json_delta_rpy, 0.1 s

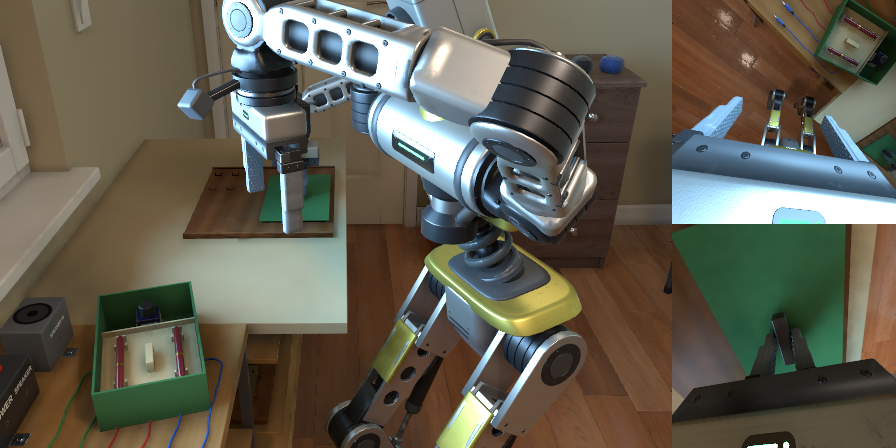R 75 -568 30, 0 0 -100, -90 44 0, 22. L 382 132 368, 0 0 -100, 0 -100 0, 110. Base. Camera 612 793 698, -38 -80 -46, -90 43 -2

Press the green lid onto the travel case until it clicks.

{"right": {"grip": 0.00}}
